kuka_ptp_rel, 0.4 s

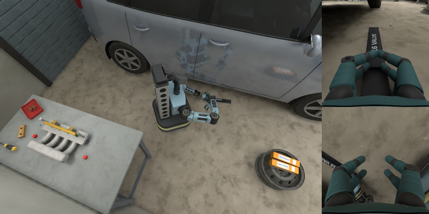R joints 88 29 -107 99 -94 72 51, 445 -85 177, 0 0 -100, -94 -34 0, 42, tips 18 -29 131, 19 29 131, -19 29 131, -19 -29 131. L joints 18 23 -48 64 -127 -8 -110, 585 109 37, 84 -43 -33, -46 -89 -1, 0, tips 18 8 125, 19 -2 123, -19 -21 131, -19 19 130. Torso joints 22. Base. Camera -250 -846 1950, 7 47 -88, 96 -26 -6

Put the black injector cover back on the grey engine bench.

R: GRIP(41.8)
L: PTP_REL {A1 -7.57, A2 9.95, A3 -0.44, A4 11.65, A5 -5.19, A6 -1.59, A7 5.75}
L: GRIP(18.6)
L: SET_thumb({thumb_x 0.0, thumb_y 23.4, thumb_z 9.4})
L: SET_index({index_x 0.0, index_y -32.8, index_z 16.4})
L: SET_middle({middle_x 0.0, middle_y -33.1, middle_z 19.9})
L: SET_ring({ring_x 0.0, ring_y 32.5, ring_z 19.0})
